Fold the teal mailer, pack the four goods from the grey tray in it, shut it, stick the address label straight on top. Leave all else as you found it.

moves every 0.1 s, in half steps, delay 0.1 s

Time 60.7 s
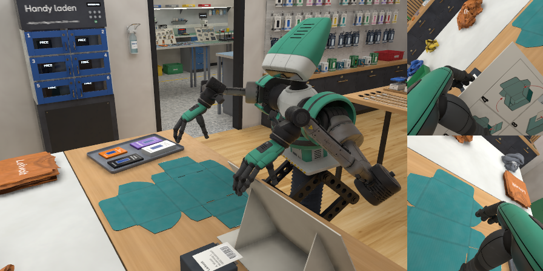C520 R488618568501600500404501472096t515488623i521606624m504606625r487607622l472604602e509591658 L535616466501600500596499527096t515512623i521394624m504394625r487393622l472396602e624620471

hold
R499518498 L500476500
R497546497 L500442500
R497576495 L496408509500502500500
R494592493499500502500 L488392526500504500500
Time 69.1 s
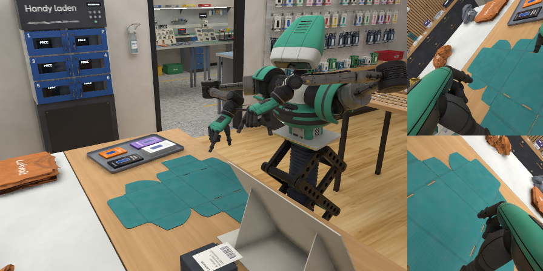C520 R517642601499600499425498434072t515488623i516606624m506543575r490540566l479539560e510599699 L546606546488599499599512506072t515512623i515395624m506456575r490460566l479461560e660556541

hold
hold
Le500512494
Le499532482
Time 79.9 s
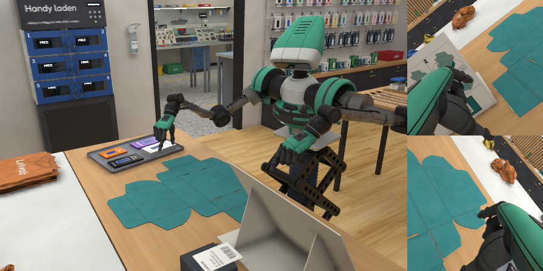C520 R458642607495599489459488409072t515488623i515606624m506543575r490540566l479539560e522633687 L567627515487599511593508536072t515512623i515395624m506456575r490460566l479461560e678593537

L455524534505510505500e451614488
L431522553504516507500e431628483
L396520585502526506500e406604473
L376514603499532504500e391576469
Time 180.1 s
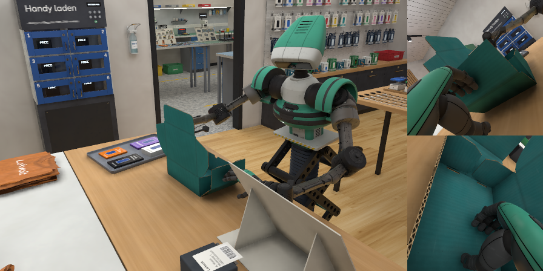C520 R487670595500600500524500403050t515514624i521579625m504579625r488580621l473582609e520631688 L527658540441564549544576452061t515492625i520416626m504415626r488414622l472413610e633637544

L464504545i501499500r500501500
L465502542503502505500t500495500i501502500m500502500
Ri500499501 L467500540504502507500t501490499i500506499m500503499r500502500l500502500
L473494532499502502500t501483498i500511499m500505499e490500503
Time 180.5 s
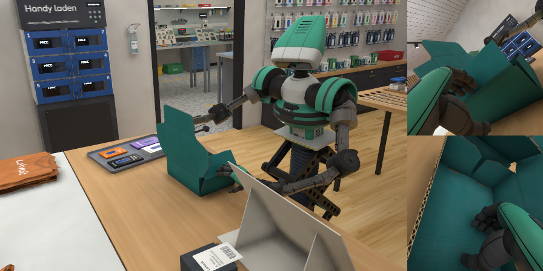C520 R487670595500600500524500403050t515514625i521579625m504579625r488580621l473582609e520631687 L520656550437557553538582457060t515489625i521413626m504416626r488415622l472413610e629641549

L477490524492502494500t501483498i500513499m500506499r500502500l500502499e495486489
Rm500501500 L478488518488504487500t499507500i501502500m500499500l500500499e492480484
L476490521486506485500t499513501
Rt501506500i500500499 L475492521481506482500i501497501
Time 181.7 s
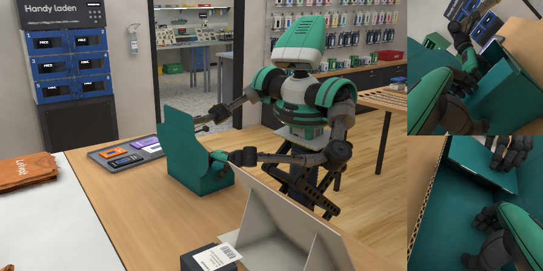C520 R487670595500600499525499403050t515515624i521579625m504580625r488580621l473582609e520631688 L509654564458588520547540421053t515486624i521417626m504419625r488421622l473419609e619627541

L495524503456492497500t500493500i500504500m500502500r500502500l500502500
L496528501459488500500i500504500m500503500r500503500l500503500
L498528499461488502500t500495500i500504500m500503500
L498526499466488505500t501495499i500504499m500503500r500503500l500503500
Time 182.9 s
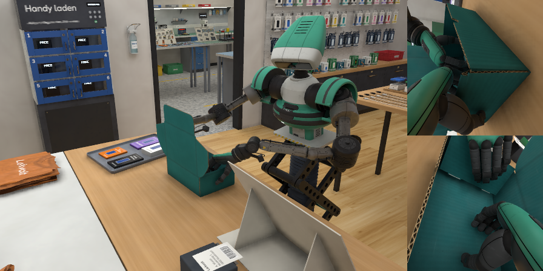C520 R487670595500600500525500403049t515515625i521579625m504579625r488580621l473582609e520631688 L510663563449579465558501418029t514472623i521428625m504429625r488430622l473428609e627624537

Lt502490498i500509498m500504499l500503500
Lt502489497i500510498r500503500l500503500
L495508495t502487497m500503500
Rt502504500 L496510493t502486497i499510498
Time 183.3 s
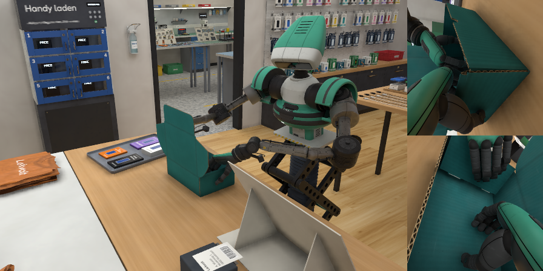C520 R487670595500600500525500403049t515515624i521579625m504579625r488580621l473582609e520631688 L510663563449579465558501418025t514471623i521429625m504432624r488433622l473431609e627624537

L497512490t502485496i499511498m500503499l500501500
L497514488t503484496i499512498m500504499r500501500l500502500
Rt502503500 L497516488t504484496i500514497m500505499r500502500
Rm500501500 L497516488t504484495i500515496m500506498
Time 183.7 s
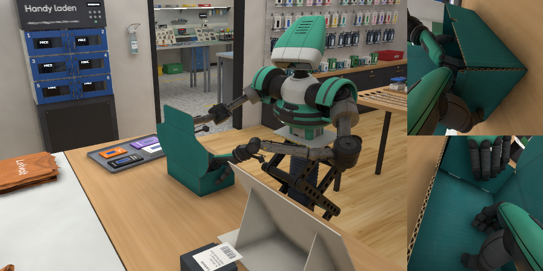C520 R487670595500600500525500403049t515515624i521579625m504579625r488580621l473582609e520631688 L510664562449579465558501418020t513467623i521430625m504433624r488435622l473433609e627624537

L497516490t504484495i499516496m500507498r500502500l500502500
L496516491t505483494m500508497
L496516491t505483494i499516495r500502500
L496516491t506482493m500508497r500504498
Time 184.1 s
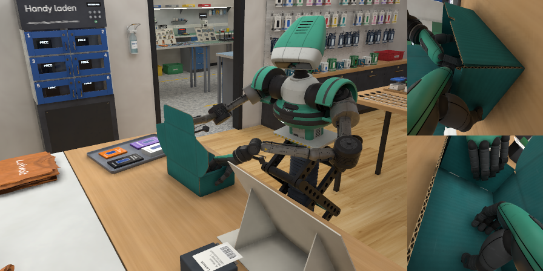C520 R487670595500600500525500403050t515515624i521579625m504580625r488580621l473582609e520631688 L511664561449578465558501418015t513464622i521433625m504435624r488437622l473435609e628624537

L497516490t506481493i499516495r500505498
Rt503502501 L496516491
L496516493t507480493i499516495m501509497l500501500
L496516493t508479492i500516495
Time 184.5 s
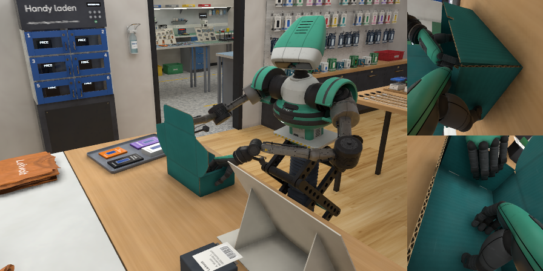C520 R487670595500600500525500403050t515515624i521579625m504580625r488580621l473582609e520631688 L511665561449578465557501418012t512463621i520435624m504436624r488438621l473436609e628624537

hold
L494516493t508477491i499517494m500510497l499502500
Lt509476490i499518494r500504499
hold
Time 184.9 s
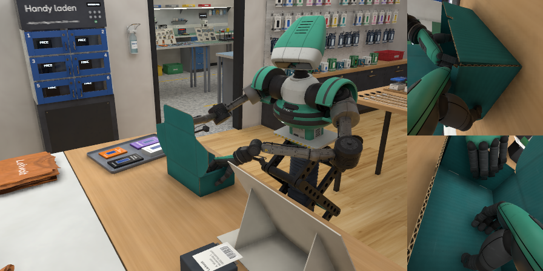C520 R487670595500600500525500403050t515515624i521579625m504580625r488580621l473582609e520631688 L511665561449578465558501418010t512462621i521437624m504437624r488438621l473437609e628624537

L494516493t509475488i499518493m501510495r500505499
Rt503502501 Lt509476489i499517494m501509496
L493512496t504488496i499508497m500504498r500502499
Rt503501501 L491508498t500501500i501500500m499500500r500499500
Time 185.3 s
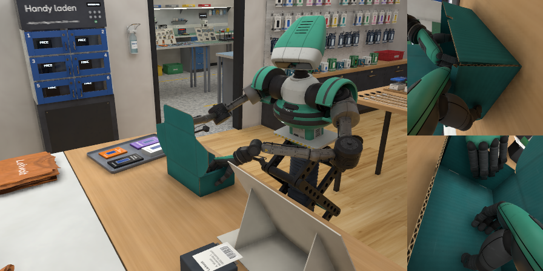C520 R487670595500600500525500403050t515515624i521579625m504580625r488580621l473582609e520631688 L511665561449578465558501418008t513461621i521438625m504438624r487439621l472438609e628624537

Ri501502501 L492512500t500501500i500499500m499499500l500499500
L491518498i500499500m500499500r500499500
Rt503501500 L493524498l500499500
L493526498l500499500
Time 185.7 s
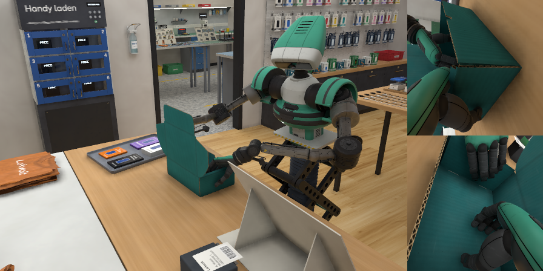C520 R487670595500600500525500403050t515514625i521578626m504580625r488580621l473582609e520631688 L510666561449579465558500418014t512465622i521436625m503437624r487438621l472437609e628624537

Ri500503500 L495528497
L497530495t502499500i500499500m500498501
Lt504504502m500503501r500504500l500504500
hold
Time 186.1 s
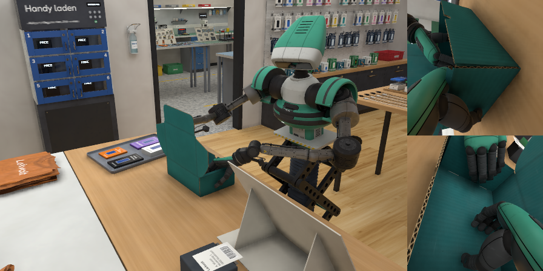C520 R487670595500600499524499403050t515515624i521579626m504580625r488580621l473582609e520631688 L510667561450579465558501419017t511467623i521435625m504435625r487438621l472437609e627625538

L497524490i500499500m500504500r501500500l500505500
L499520490t501494499i500502500m500500499r501501500l500499500
L499516488t502482494i499508498m501503498r501502499
L499514488t503473489i499514496m501506497r500503499
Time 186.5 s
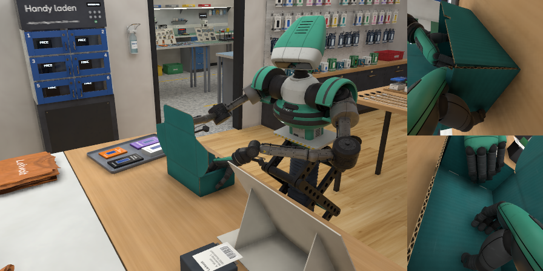C520 R487670595500600499525499403050t515515624i521579626m504580625r488580621l473582609e520631688 L510667562451580466558501418018t515469624i521434625m504438625r488439621l472441609e627625538

L497512490t503474489i499513496m501508497r500504498
Rt503500500 L498508492t503475489m500508497r500504499l500501500
Rt503500501 L498506492
L498504492t503475489i500510497m500507498l500502500
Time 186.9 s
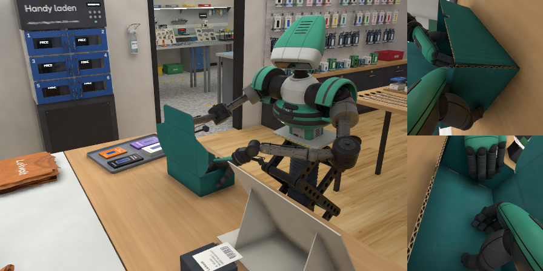C520 R487670595500600499525499403050t515515624i521579625m504580625r488580621l473582609e520631688 L511667561452580464559499419007t515463623i520441624m504441624r488441621l472439609e627624538

Rt503500501 L496502493r500504499
Lt503475489m500508497l500502500
Lt502474489i500511496m500508497r501505498
hold
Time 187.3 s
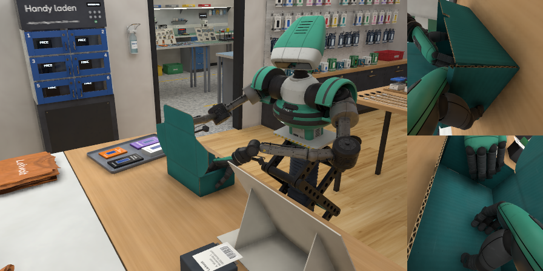C520 R487670595500600500525500403050t515515624i521579626m504580625r488580621l473582609e520631688 L511667561452580464559499419006t516463623i521442624m504442625r487442621l472441609e627624538

Ri499503500
Rt502500501
hold
Lt502476490i499509497l500501500
Rt502499500 L496504493t501480492i499507497m500506497r500504499
L496506493t501483493i499505498m500505498r500503499
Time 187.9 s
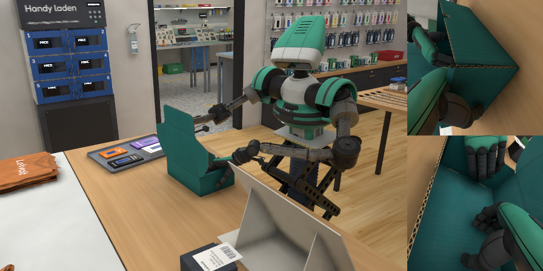C520 R487670595500600500525500403050t515514624i521580625m504580625r488580621l473582609e520631687 L511667561452580464559499419006t516463623i521442624m504442625r488442621l472442609e627624538

L498512492t501484494
L497518490t500486495i499504499
Ri500502500m500499500 L499524490t500486495i500503499m501504498
Ri501502500 L499532490t500487495
L499538488
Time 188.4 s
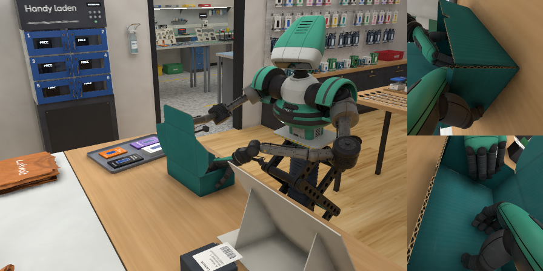C520 R487670595500600499525499403050t515515624i520580625m504580625r488580621l473582609e520631688 L511667561451580464559499419007t515464624i521442624m504442625r488442621l472442609e627625538

L499542488t501487496m500503499r500501500
L499546488
Rt503498501i501500500 L499548488
Rm500500501 L499550488t502487496
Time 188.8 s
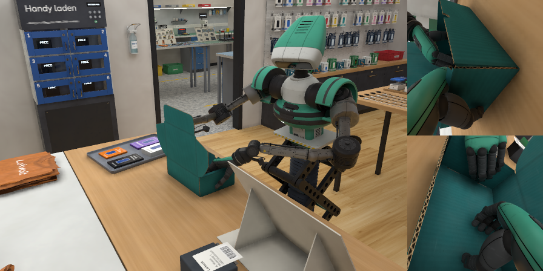C520 R487670595500600499524500403050t514515624i521581625m504579625r488580621l473582609e520631688 L511667561452580464559499420006t514464624i521443624m504443625r488442621l472442609e627625538

Rt504498502
Ri500499501 Lr500501499
hold
Rt505497501i499499500
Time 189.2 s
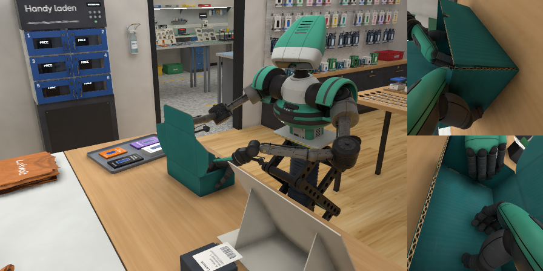C520 R487670595499600500525500403049t514515625i522581626m504579626r488580621l473582609e520631687 L511668561453580464560499420005t514464624i521443624m504443624r488443621l472442609e626625538

Rm501501500
Ri500499500
hold
hold
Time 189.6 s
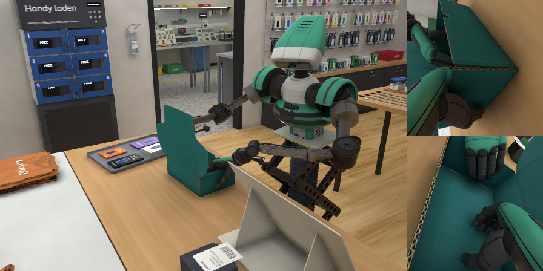C520 R487670595499600500525500403049t514515625i521580626m504579626r488580621l473582609e520631687 L511668561453581464560499420005t513464624i521443624m504443624r488443621l472442609e626625538

Rt506496500
hold
Rm499500500
Ri500500499
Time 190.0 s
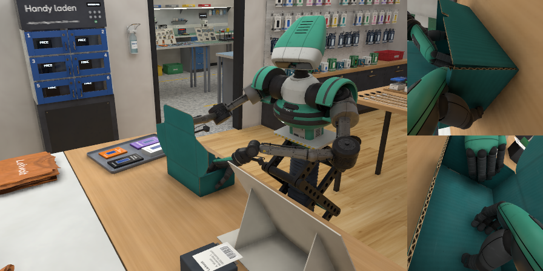C520 R487670595500600499525500403050t514515624i521579626m505579626r488580621l473582609e520631687 L511668561453580464560499420006t513464624i521443624m504443624r488443621l472443609e626625538

hold
Rt507496501
Lt503488496
Ri500500501 L499546488
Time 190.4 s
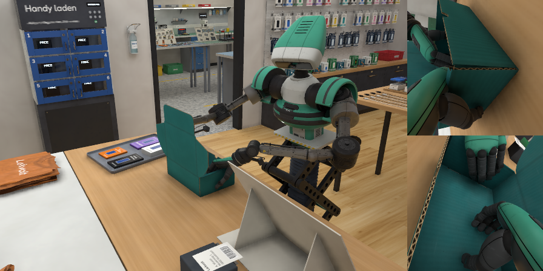C520 R487670595500600500525500403050t514515624i521579625m504579625r488580621l473582609e520631687 L511668561453580464560499420006t513464624i521443624m504443624r488443621l472443609e626625538

Rm500501500
Rt507496500
hold
Rt508496500
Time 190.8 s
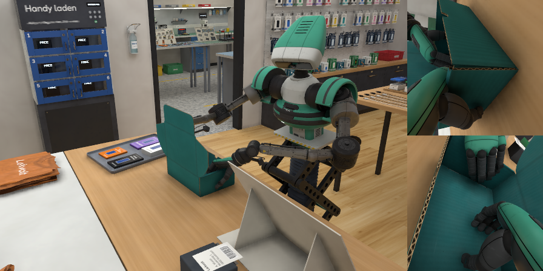C520 R487670595500600499525499403050t514514624i521579625m504580625r488580621l473582609e520631687 L511668561453580464560499420006t513464623i521443624m504443624r488443621l472443609e626625538

L499538488t504478492i499506498m500504498
L499526488t506467484i499512495m500507497r500503499
Rt508497501 L497514488t506466483i499512494m500508496e513496495
Rm500499500 L497502490t506466483i499513494m500509496l500501500
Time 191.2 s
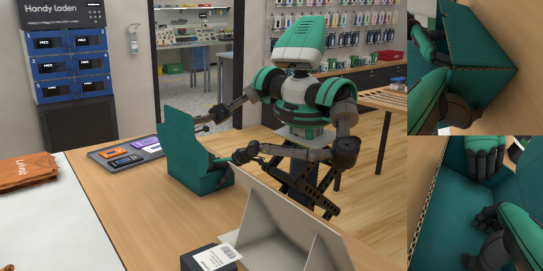C520 R487670595500600499525499403051t515514624i522579625m504580625r488580621l473582609e520631688 L511668561453581464560498420004t513463623i521444624m504443624r488443621l472442609e626624538

Ri499501500 L497496490
Rt507498502 Li500514494m501509496
Ri498501500 L496496491r501504499l501502500
hold
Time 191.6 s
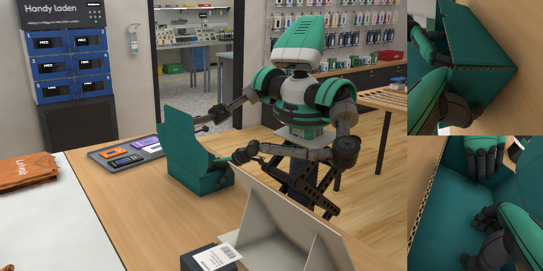C520 R487670595500600499525499403051t517514624i521579625m504579625r488580621l473582609e520631688 L511668561453580463559498419004t514462623i520444624m504443625r487442621l472442609e627624537

Rt504497501m500501500
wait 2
Rt503497500
Ri501500500
Rt502497500
hold
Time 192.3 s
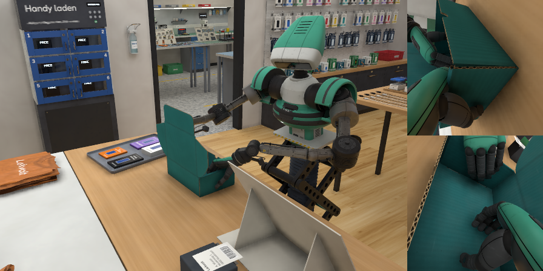C520 R487670595500600500525500403051t517514624i520579625m504580625r488580621l473582609e520631687 L511667561453580463559498419004t515462623i522444624m504443625r488442622l473443610e627624537

Lt503470485i498512495l499502499
Rt501498501 L498498494t502476490i498509497m500507497
Ri501500500 Lt502480492i499507497m500506497r500503499
Rt500498501 Lt501483494i500506498m500505498l500501500
Ri501500500m500499500 L496500493t501485494i500504498r500502499
Lt501486495m500504498
Rt500498500 Lt500487495i499503499
Rt500498500 L498500492t500488496i500502499m500503498
Rt499498500 Lt500489496r500501499
